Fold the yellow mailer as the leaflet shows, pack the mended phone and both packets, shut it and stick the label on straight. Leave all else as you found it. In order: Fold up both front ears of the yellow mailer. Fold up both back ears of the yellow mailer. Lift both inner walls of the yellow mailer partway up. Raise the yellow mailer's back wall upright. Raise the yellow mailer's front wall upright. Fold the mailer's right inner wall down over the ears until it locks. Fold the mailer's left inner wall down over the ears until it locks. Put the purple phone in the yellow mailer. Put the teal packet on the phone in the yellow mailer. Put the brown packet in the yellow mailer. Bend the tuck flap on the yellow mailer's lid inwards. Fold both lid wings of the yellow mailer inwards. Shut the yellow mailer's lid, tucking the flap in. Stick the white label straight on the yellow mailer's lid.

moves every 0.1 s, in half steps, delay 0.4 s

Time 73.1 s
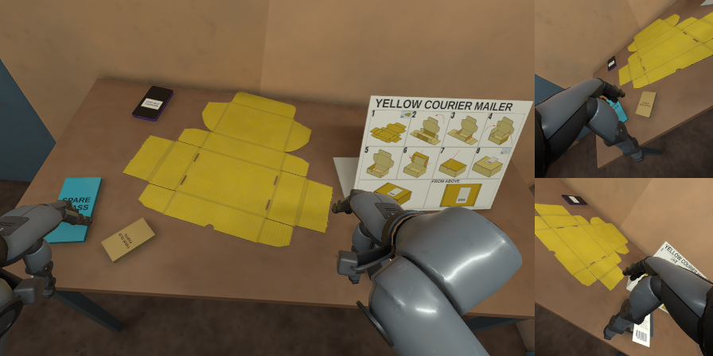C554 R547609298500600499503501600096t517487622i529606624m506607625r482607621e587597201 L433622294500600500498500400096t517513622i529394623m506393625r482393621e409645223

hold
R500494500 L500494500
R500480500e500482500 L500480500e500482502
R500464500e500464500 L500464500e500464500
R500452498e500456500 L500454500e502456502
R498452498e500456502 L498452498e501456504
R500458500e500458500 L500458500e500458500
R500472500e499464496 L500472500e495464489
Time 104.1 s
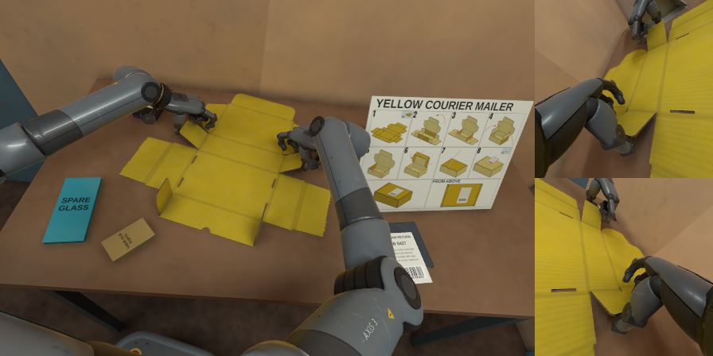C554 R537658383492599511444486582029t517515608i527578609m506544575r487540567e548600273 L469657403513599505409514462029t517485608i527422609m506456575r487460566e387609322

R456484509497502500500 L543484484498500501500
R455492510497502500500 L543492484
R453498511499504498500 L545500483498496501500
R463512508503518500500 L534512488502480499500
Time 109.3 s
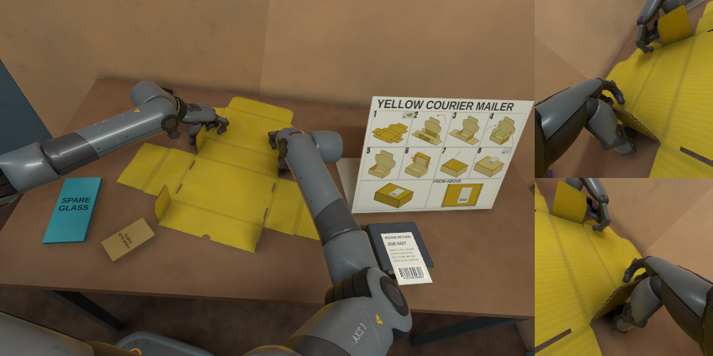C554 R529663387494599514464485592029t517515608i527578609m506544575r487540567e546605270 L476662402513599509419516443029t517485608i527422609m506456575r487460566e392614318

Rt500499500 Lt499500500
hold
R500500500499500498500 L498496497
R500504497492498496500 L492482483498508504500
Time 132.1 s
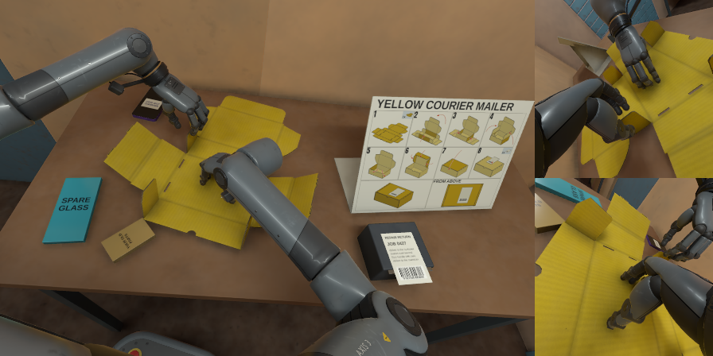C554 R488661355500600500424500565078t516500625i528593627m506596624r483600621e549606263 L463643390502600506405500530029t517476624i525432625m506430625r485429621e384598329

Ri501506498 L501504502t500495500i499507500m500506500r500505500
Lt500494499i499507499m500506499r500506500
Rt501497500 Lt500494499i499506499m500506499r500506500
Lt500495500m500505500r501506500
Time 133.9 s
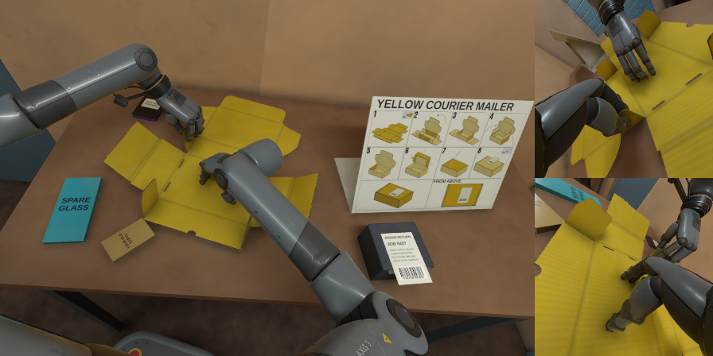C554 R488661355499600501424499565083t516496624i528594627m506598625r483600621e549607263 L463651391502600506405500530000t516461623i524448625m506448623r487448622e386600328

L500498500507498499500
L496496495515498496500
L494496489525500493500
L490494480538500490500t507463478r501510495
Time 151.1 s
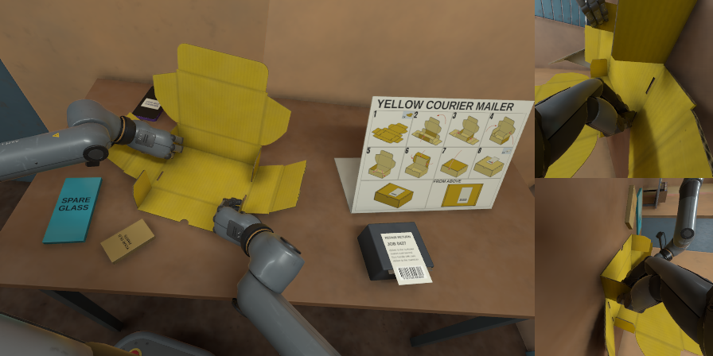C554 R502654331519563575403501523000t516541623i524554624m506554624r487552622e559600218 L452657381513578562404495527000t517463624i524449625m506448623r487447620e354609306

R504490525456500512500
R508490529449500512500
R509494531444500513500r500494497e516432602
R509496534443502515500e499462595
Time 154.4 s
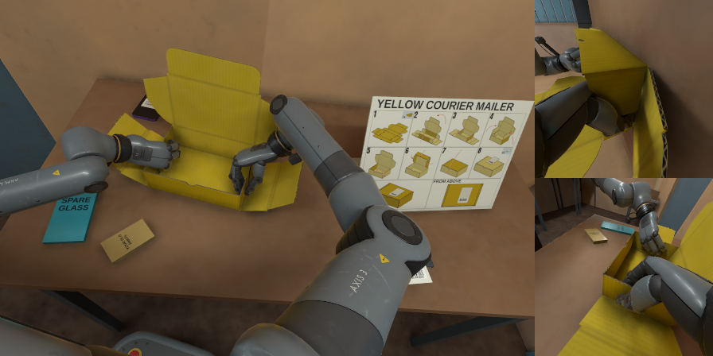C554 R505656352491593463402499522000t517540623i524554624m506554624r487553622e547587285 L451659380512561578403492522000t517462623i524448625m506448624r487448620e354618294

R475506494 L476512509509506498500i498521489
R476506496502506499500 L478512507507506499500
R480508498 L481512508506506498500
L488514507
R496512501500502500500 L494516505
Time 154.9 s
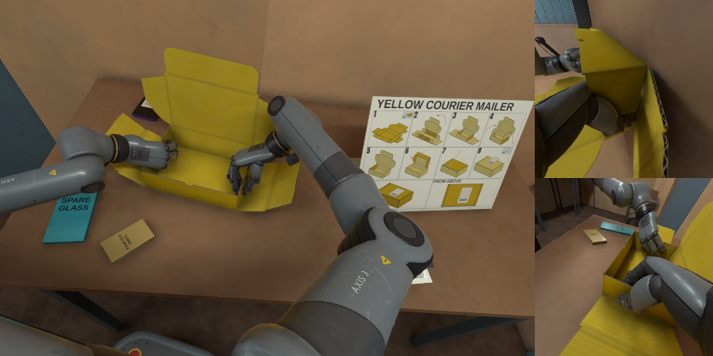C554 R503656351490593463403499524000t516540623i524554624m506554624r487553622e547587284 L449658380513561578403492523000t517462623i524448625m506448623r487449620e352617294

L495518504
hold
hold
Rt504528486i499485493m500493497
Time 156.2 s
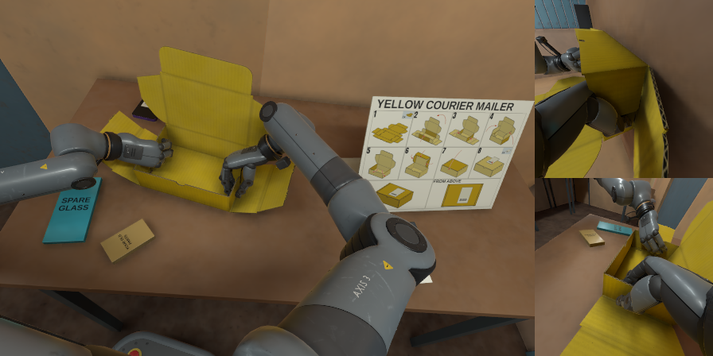C554 R499657350489593464404499527002t516538624i524556624m506556624r487555622e548588283 L446659381516561578404492526000t517461623i524448625m506448623r487450620e348613296

Rr499511500
hold
Rt500496500
Rr500501500
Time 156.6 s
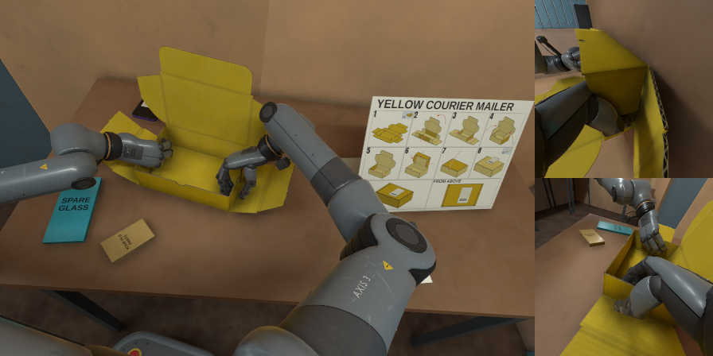C554 R499658350489593464404499527026t516526624i525568624m506569624r485569621e548588283 L446659381516561578404492526000t517461623i524448625m506448623r487450620e348613296

Rt501497500
hold
R500500503
R501480504e507484502
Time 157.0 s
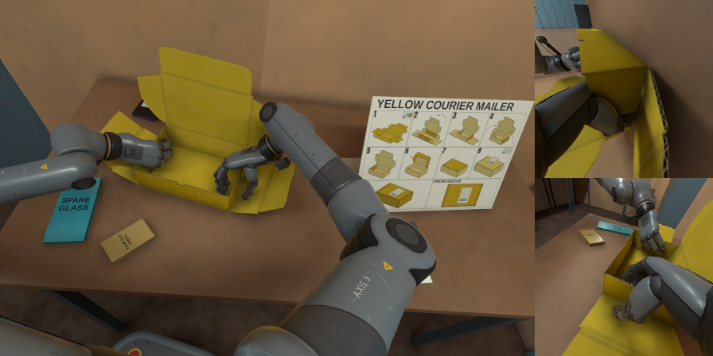C554 R499658350489593464404499527042t516518623i526576624m506576624r485577621e548588283 L446659381516561578404492526000t517461623i524448625m506448623r487450620e348613296

R502450506t499500500 Lr500504498
R505426503506502501500
R514414499514504502500t500501500
R532430498530506502500t500501500
R546458500542510502500e556472423
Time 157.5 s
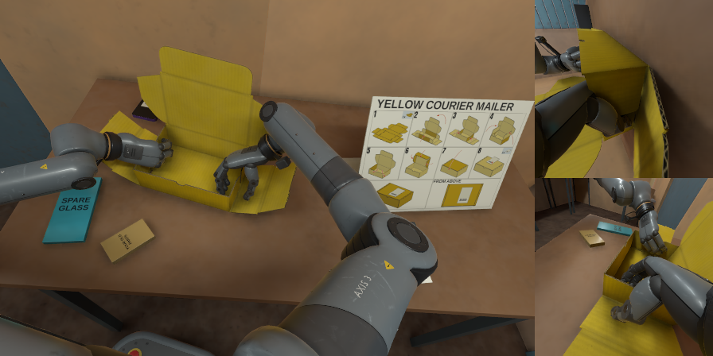C554 R499656350490593464404499527044t517516623i526576624m506576624r485577621e549586283 L446659381516561578404492526000t517461623i524448625m506448623r487450620e348613296

R552474502548512503500e552478414
R555480502549512504500e544482410
R555482502551512506500
R557486504551514506500
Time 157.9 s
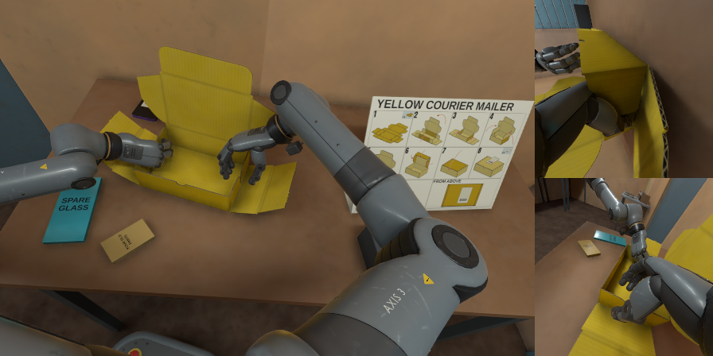C554 R503639351488597477405495529043t517517623i526576624m506576624r485577621e558579275 L446659381516561578404492526000t517462623i524448625m506448623r487450620e348613296

R570500501544512511500
R588514499538508519500
R598526499527506525500
R599538496518504529500
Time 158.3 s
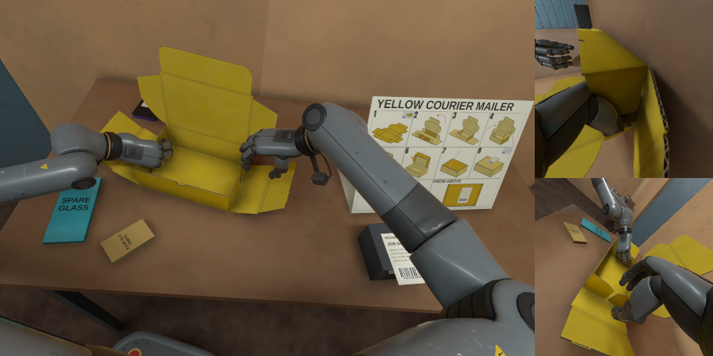C554 R515633352485598516408480534043t517517623i526576624m506576624r485577621e567575256 L446659381516561578404492526000t517462623i524448625m506448623r487450620e348613296

R582558497513502526500e478566502
R557576501509500518500e475562520
R527578505506500511500e474552525
R502572506501500504500
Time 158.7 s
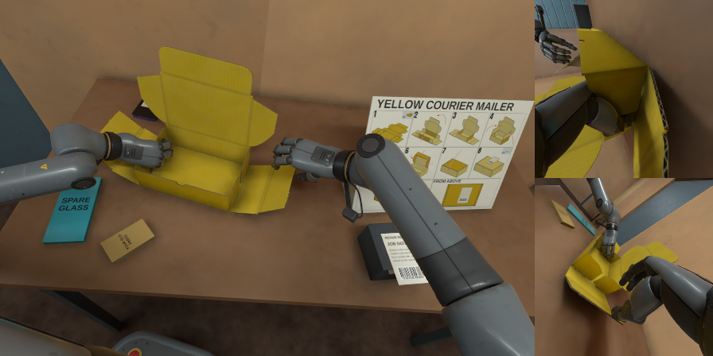C554 R533635352476586545414460532043t517517623i526576624m506576624r485577621e569581241 L446659381516561578404492526000t517462623i524448625m506448623r487450620e348613296

R494546505
R495518504
hold
hold
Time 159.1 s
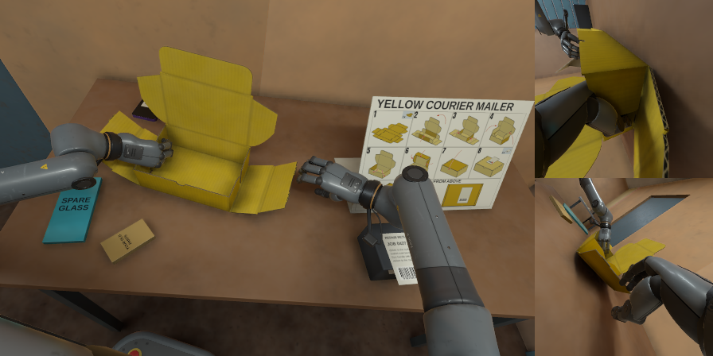C554 R546649351464578552422445529043t517517623i526576624m506576624r485577621e563594243 L446659381516561578404492526000t517462623i524448625m506448623r487450620e348613296

hold
hold
hold
R498502504
hold
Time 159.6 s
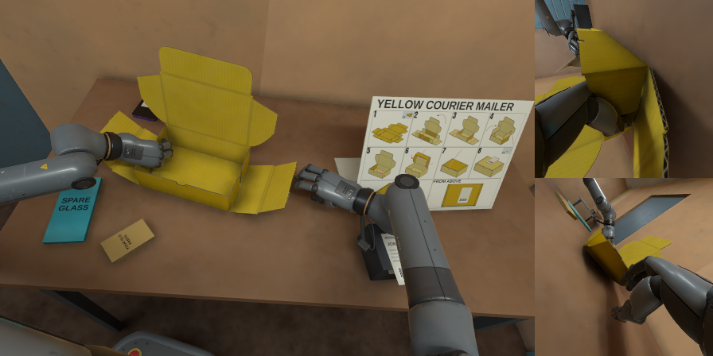C554 R545655351464578552422445529043t517517623i526576624m506576624r485577621e561597245 L446659381516561578404492526000t517462623i524448625m506448623r487450620e348613296

hold
R488496504
R472488507
R448470515501500504500
R426452523505496509500e504494499
R414452527508492514500e496504511
R414466530508490517500e485520522
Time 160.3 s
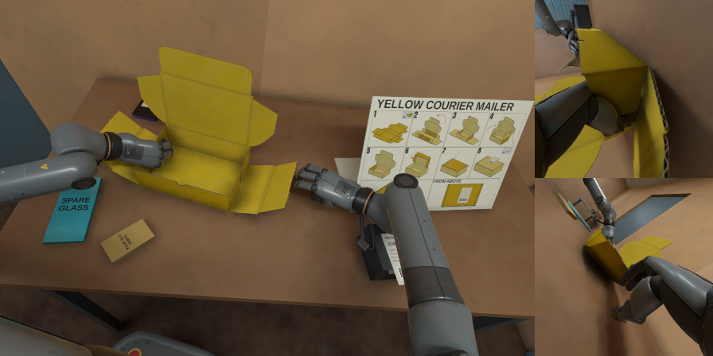C554 R544654352464578551422445529043t517517623i526576624m506576624r485577621e561597245 L446659381516561578404492526000t517462623i524448625m506448623r487450620e348613296

R415482531510488520500e475534533
R418496532512486519500e460548537
R424508529507486512500e456546537
R431514526501488502500
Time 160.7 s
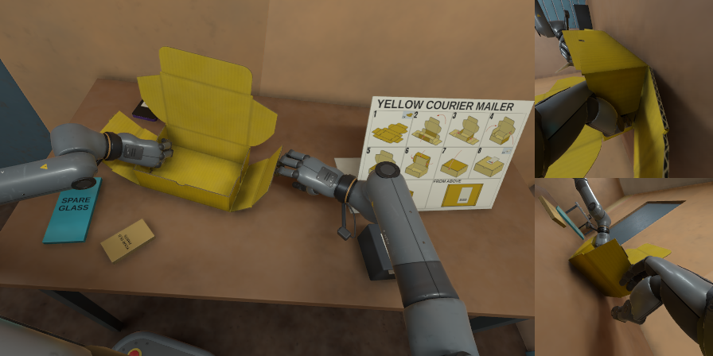C554 R529645356458574553425439525043t517517623i526576624m506576624r485577621e562597245 L446659381516561578404492526000t517462623i524448625m506448623r487450620e348613296

R442514520492494483500
R448510515484498470500i500503501
R464512513487494464500
R479516512494490464500i500502501
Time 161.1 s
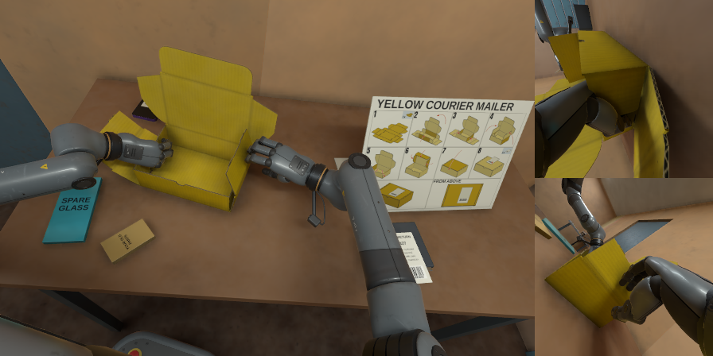C554 R511643362444564553431429513043t517517623i526576624m506576624r485577621e554606253 L446659381516561578404492526000t517462623i524448625m506448623r487450620e348613296

R491520507498494466500
R494520505498496468500
R497514502500498480500i500499500e510476510
hold
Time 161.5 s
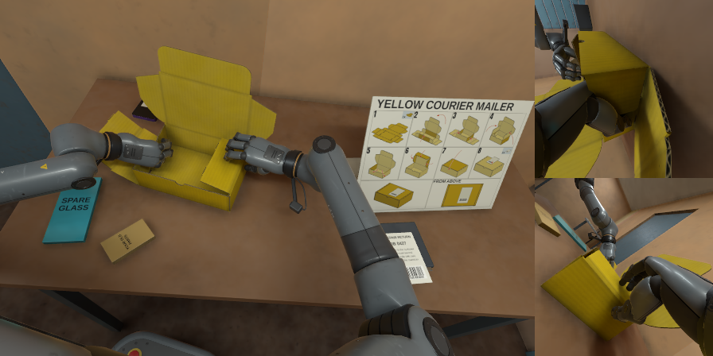C554 R500645365454576545419443514043t517517623i526577625m506576624r485577621e555601259 L446659381516561578404492526000t517461623i524448625m506449623r487450620e348613296

Ri500498499
hold
Rt500501500i500497499
Ri500497500
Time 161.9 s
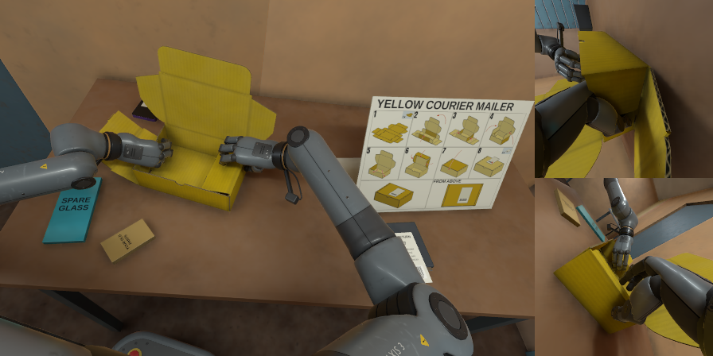C554 R499649366469585543408462511044t517516623i526578625m506576624r485577621e557595263 L446659381516561578404492526000t517461623i524448625m506449623r487450620e348613296

R500504503499500498500i500499500m500498500r500497500
R496510498496504485500t501507499i500497500m500499500r500495500
R491516495495510471500
R490522497496514465500t500506500i500496500m500499500r500497500 Lr500502499
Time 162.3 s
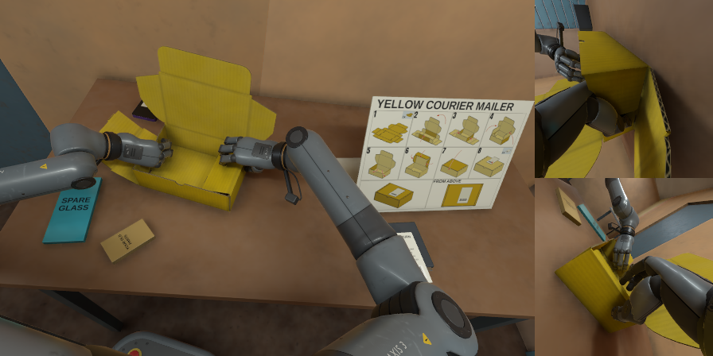C554 R499649366470585543408462511044t517516623i526578624m506576624r485577621e557595263 L446659381516561578404492526000t517461623i524448625m506449623r487450620e348613296

R490528500494514467500i500496500r500498500
R491530502495514468500t500504500m500498500
R492530503497514467500t501506499i500496500m500498500r500498500
R492526503497514467500t501508499i500495500m500497500r500498500
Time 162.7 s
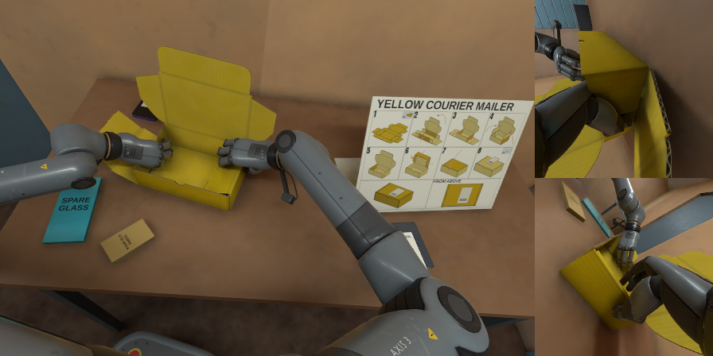C554 R499650365481589542405473515039t517520623i526577625m506575624r485573621e559591264 L446659381516561578404492526000t517461623i524448625m506449623r487450620e348613296

R494522505496514470500t501509499m500497500r500498500
R495518504499512476500t502510498i500495499r500498500
R495512504501508482500m500497499r500498500
R497508502500504490500t502507499i500498500m500499500
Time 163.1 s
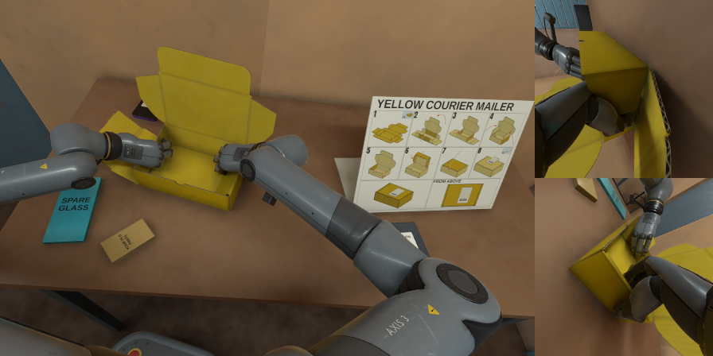C554 R499656364508592539403498526036t516522623i526574625m506573624r485570621e559586268 L446659381516561578404492526000t517461623i524448625m506449623r487450620e348613296

Rt501504500i500500501
Rt501502500i500501500
Rt501502500i500501500m500501500
Rt501505499i500499499
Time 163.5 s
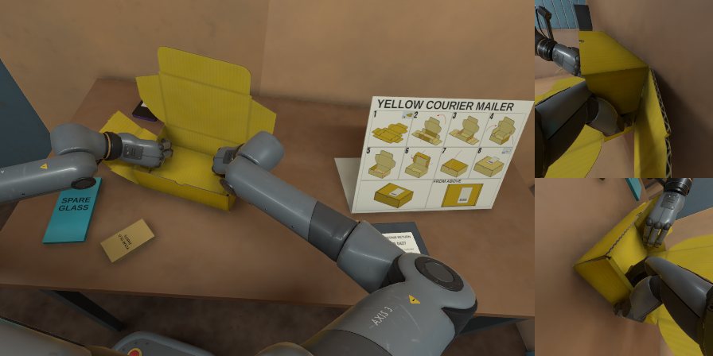C554 R499658365529588537407516534029t516524623i526570624m506570624r486568621e556590270 L446659381516561578404492526000t517461623i524448625m506449623r487450620e348613296

R500504503t502518496i499492498m500496499
Rt502519495i499491498
R500502503t503519495i499491498m500495499r500499500
R500500503t503519495i499490498m500496499r500498500
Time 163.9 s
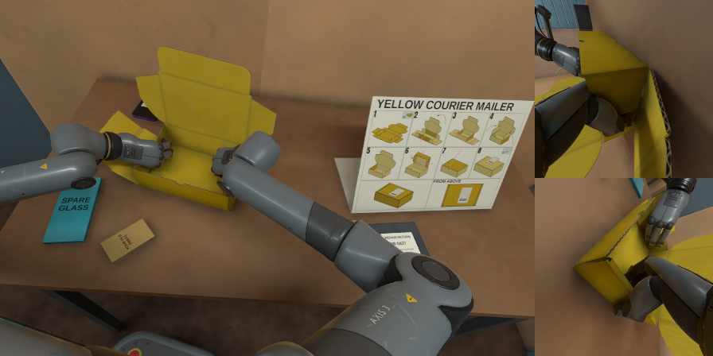C554 R499659365530588537408517534031t516523623i526571624m506570624r486567621e556590271 L446659381516561578404492526000t517461623i524448625m506449623r487450620e348613296

R501498502500498503500t503519495i499489498m500495499
R501496502501496507500t503520495i499489498m500495499r500498500
R501498502501494512500t503521494i499487497m500493498r500498500
R503498500504492515500t503522493i499486496m500493498r500498500
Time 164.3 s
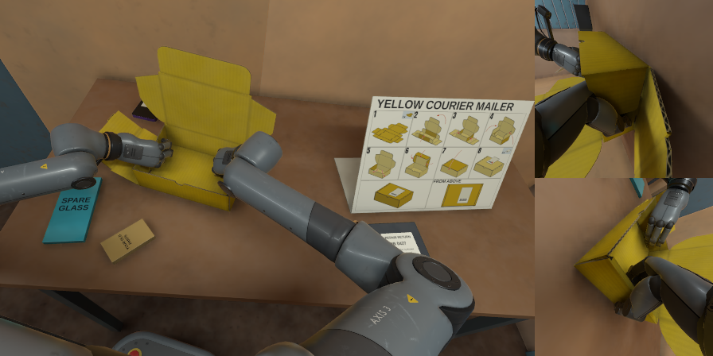C554 R499659364530588537408517534025t516527623i526570624m506568624r486567621e556590270 L446659381516561578404492526000t517461623i524448625m506449623r487450620e348613296

R506500501504492515500t503523492i499485496m500492498r500498500
R506500501504492515500t503523492i499485496
R506500501502492516500t503523491i499484495m500492497r500498500
R506500501504492518500t503523491m500492497
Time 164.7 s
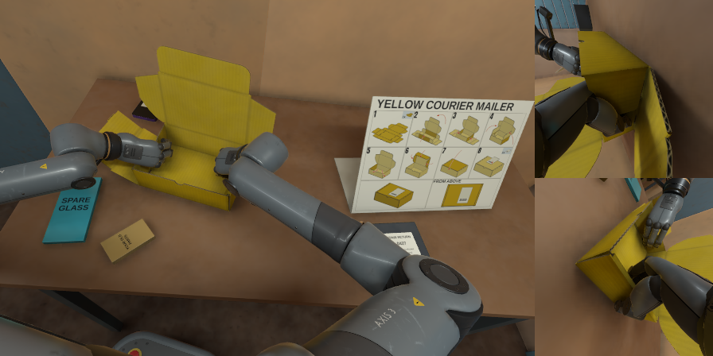C554 R500658364524589538406512532022t516529623i526569624m506567624r486564621e558589269 L446659381516561578404492526000t517461623i524448625m506449623r487450620e348613296

R506502501505492516500t503523491i499485495m500492497r500498500
R503502500504492515500m500492497r500498500e506488498
Rt504521492i499488496m500492497
R497500502500498503500t504521491i499488496m500492497r500497500
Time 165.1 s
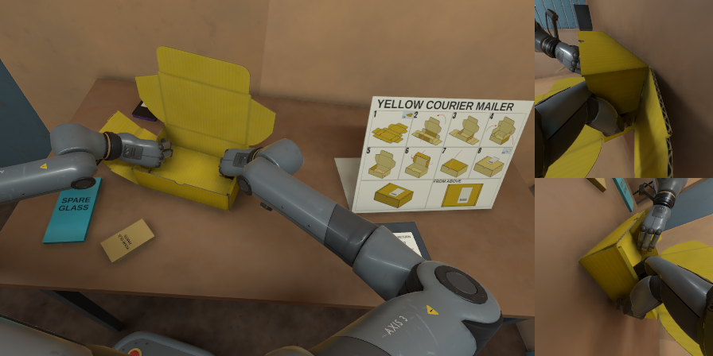C554 R501658364511590542404500526014t517534622i525564624m506563624r486562621e560586266 L446659381516561578404492526000t517461623i524448625m506449623r487450620e348612296

Rt504522491i499487496r500495498
R495500504t504524490i499486495m500491496r500494498
R495500504502500499500t504525489i499485494m500490496
R497504502508504491500t504522491i499487495
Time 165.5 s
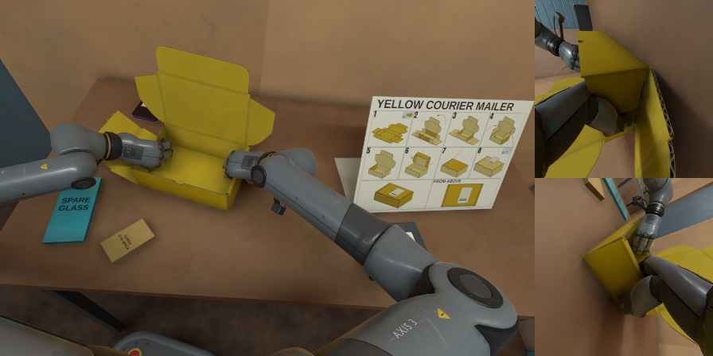C554 R502658364501589545403490522004t516539620i525559623m506560623r486561621e562584265 L446659381516561578404492526000t517461623i524447625m506449623r487450620e348613296

R496508501518508484500t503517493i499491497m500492497r500496498
R493510501524508481500t503514495i500492497m500494497
R494510499524508481500t503512496i500494498r500497499
R497510500523506487500t503511497i500495499m500495498r500498499
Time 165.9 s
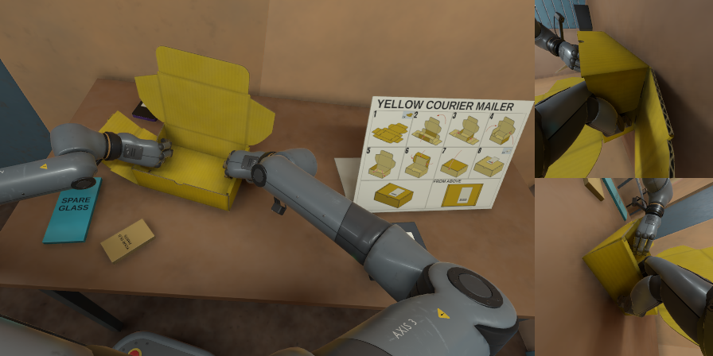C554 R502658364500589546403490521003t516539621i525559623m506559623r486560621e562584265 L446659381516561578404492526000t517461623i524447625m506449623r487450620e348613296

R498510501521504491500t502510497i500497499m500496498
R500512503518502494500t502510497
R502516503515500496500t502509497i500498499r500499500
Ri500499500m500497499
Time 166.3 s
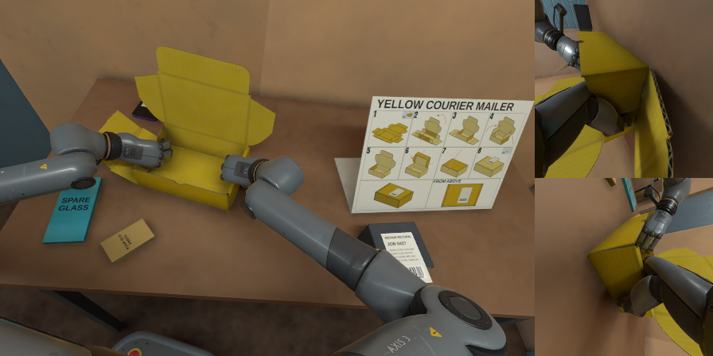C554 R502659364514580558403499525004t516537622i525558623m506559623r486559621e561592259 L446659381516561578404492526000t517461623i524447625m506449623r487450620e348613296

Rt501509497m500498499
hold
Rt500509497
R502516503 Lt503475489i499517492m500505497r500501500
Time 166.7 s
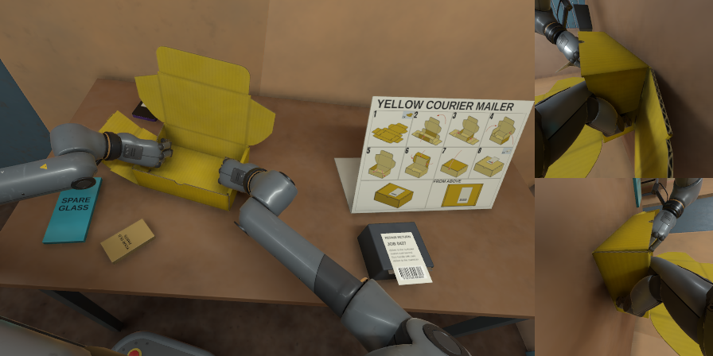C554 R501659364518571568404499527005t517536623i525558623m506558623r486559620e558600253 L446659381516561578404492526000t517461623i524447625m506449623r487450620e348613296

R501514504502500499500 Lt501491497i500506498m500502499
R499510506496500501500 Lt500501500i500499500m500499500r500499500
R499508506488498501500i500499500 Lt500501500i500499500m500499500
R499504506484498502500t501508498 L494512502t500501500i500498500m500498500r500497500
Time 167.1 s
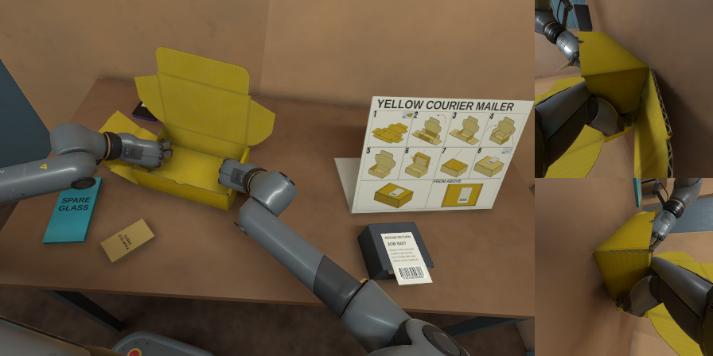C554 R501659364518572567404500527006t517536623i525558623m506558623r486559621e558600253 L446659381516561578404492526000t517461623i524447625m506449623r487450620e348613296

R499504506488500504500 L489488493t500501500i500498500m500497500r500497500
Rt502509497i500498499m500497499 L485460484t500505499i501493499m500494500r499492500
Rm500496499 L486424483t500512500i501488499m500488501r499488501
L486408486500500497500t500515500i501484500m500484501r499484501
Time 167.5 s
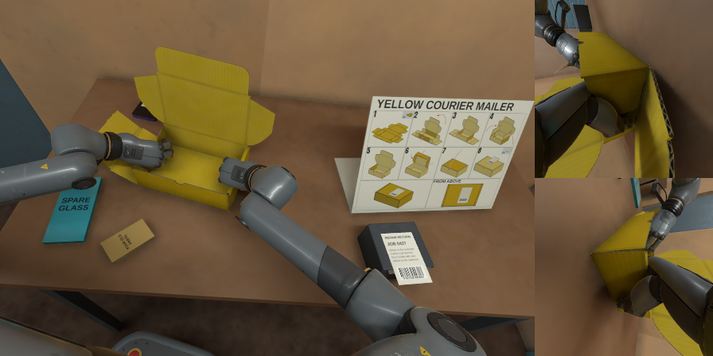C554 R501659364517576562404500526006t516536622i525559624m506558623r486559621e559597256 L446659381516561578404492526001t517464623i524445625m506447623r487449620e348613296

Rt502508498 L469420496481500492500t500515501i501485501m500484501r498483501e452424520
L451442505463500486500t500508500i501491500m500489500e445390533
R503504500499500498500 L442462510455500485500r499493500e452386530
R503504500 L440474514455500485500m500498500e474426515
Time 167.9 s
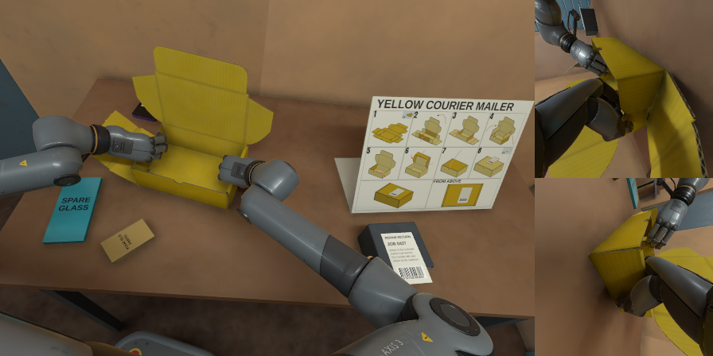C554 R501659364516579560403499526005t516537622i525559624m506559623r486559621e560594259 L443647378516559579404492526019t517472623i525436624m506437624r486439621e343610294

L440478517454498483500e487458506
L437480517452498481500e494482502
L426490525460502478500
L412508534469502471500
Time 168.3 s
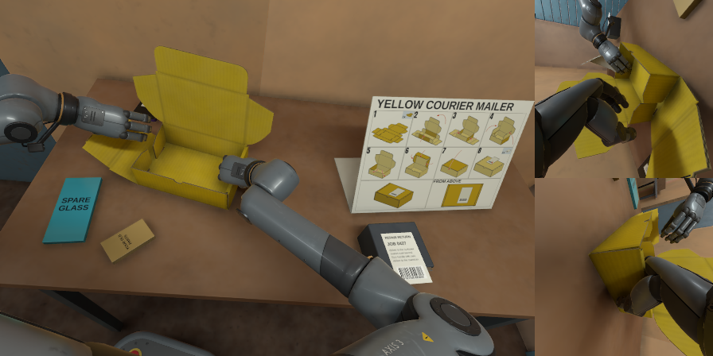C554 R501659364516579560403500526005t516537623i525559624m506558623r486559621e560594259 L432637378522577560404508525042t517482623i526424625m506424624r485424621e333589299

L405522541481500466500
L407534543492500468500
L426554538496500472500
L451574528497500480500e542544521
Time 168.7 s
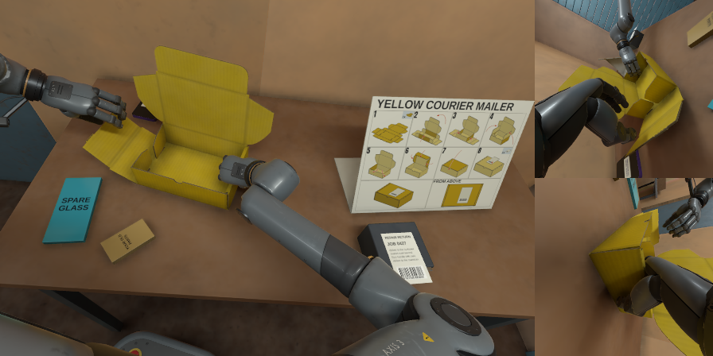C554 R501659364516579560403500526005t516537623i525559624m506559623r486559621e560594259 L420634380533587536406527520042t517483623i526424625m506424624r485423621e331585299

L480580516500498490500e538534519
L499572506500498497500e530528512
L504546499
hold
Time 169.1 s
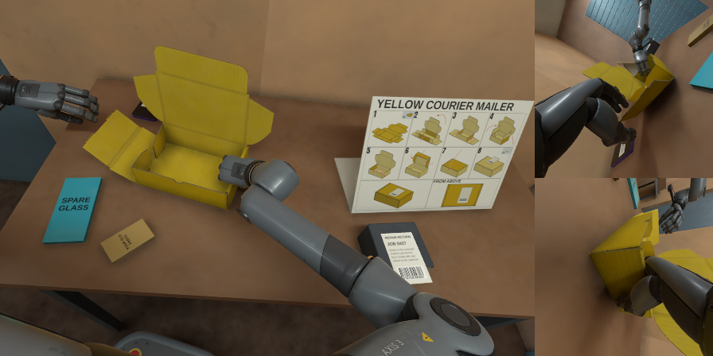C554 R501659364516579560403500526005t516537623i525559624m506559623r486559621e560594259 L400643389555578528417553517042t517483623i526424625m506424624r485423621e337597299

L500502500
hold
hold
hold
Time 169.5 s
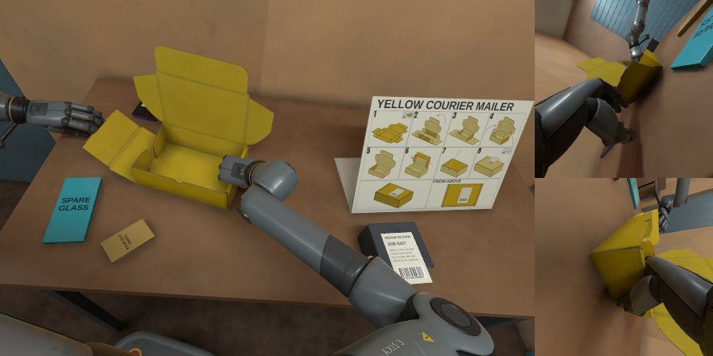C554 R501659364516579560403500526005t516537623i525559624m506559623r486559621e560594259 L400655391558576528419555517042t517483623i526424625m506424624r485423621e344604302

L517482499496500501500
L535464496493502501500
L557454488495504497500
L576452483498504491500
L582462481499506486500e508508501
L584474480500510480500e522518508
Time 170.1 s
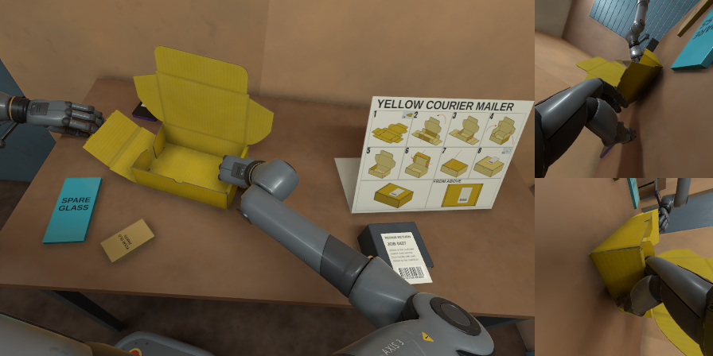C554 R501659364516579560403500526005t516537623i525559624m506559623r486559621e560594259 L400655390557577528418555516042t517483623i526424625m506424624r485423621e343603301

L583488483500512477500e536528513
L579500484500514477500e545532515
L574510485499514486500i500499500e545526518
L569514487499512498500e533514520
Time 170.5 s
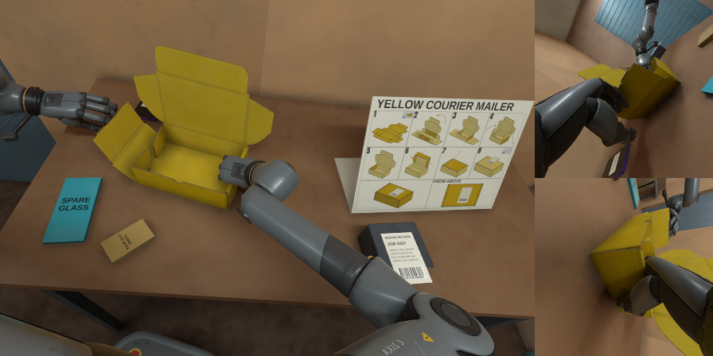C554 R501659364516579560403500526005t516537623i525559624m506559623r486559621e560593259 L416644387563574523422560517042t517483623i526424625m506424624r485423621e343603301

L557512488501506517500e508494517
L547506489503504533500
Rt503509498 L537510492508506537500i500496501
L525516496514510534500
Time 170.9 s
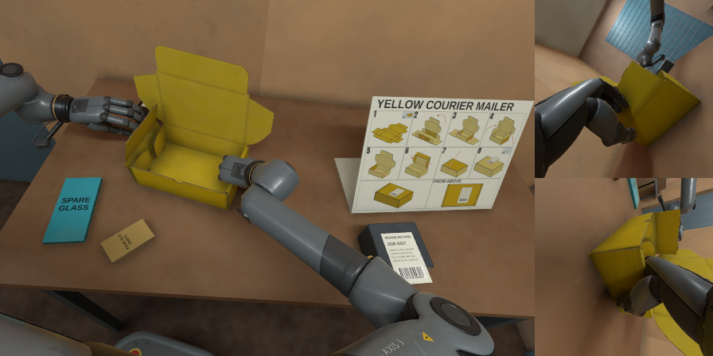C554 R501659364516579560403500526005t516537623i525559624m506558623r486559621e560593259 L434642383575564516434571524042t517483623i526424624m506424624r485423621e352609304

Rm500496498 L513518500516508530500
Rt502509497 L506516501515504526500
Ri500497500 L501510502510502515500
L498504501502500506500i500501500
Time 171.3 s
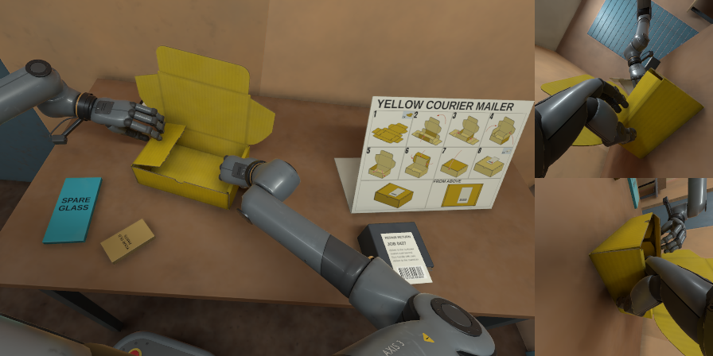C554 R501659364516579560403500526005t516536623i525559623m506558623r486559621e560593259 L444644380562577515423557530042t517483623i526424624m506424624r485423621e352606309

L498502501i500502500
hold
Li500503500
hold
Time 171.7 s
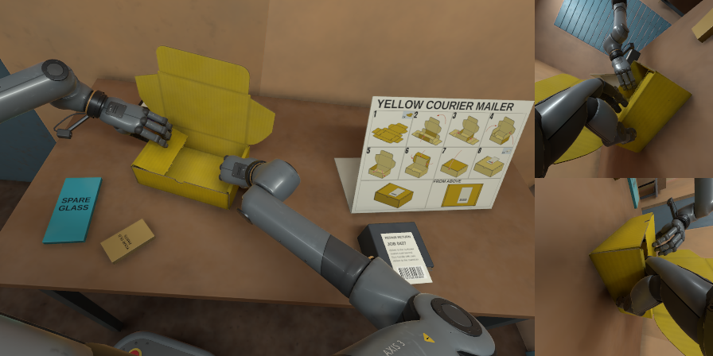C554 R502659364516579560403500526005t516536623i525559624m506558623r486559621e560593259 L445648380549585520416539539044t517483623i526421625m506424624r485423621e352602312

Li500503500
Li500503500
hold
Li500503499
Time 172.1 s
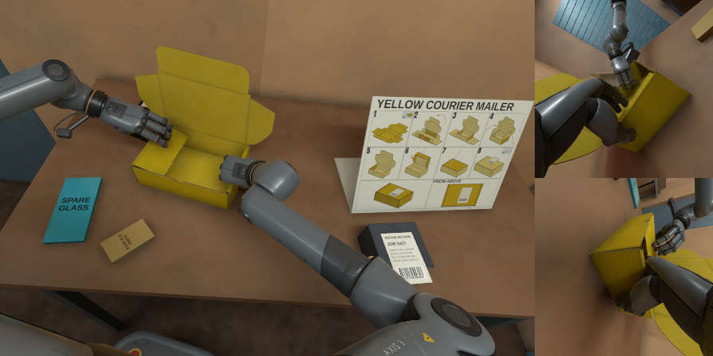C554 R501659364516579560403500526005t516536623i525558624m506558623r486559621e560593259 L445648380548585520416538538043t517483623i526422625m506424624r485423621e351602312

hold
L502506499503498508500i500502500r500504500
L505510493508492519500t500494500i500504500m500502500r501506500
L507516489512488529500
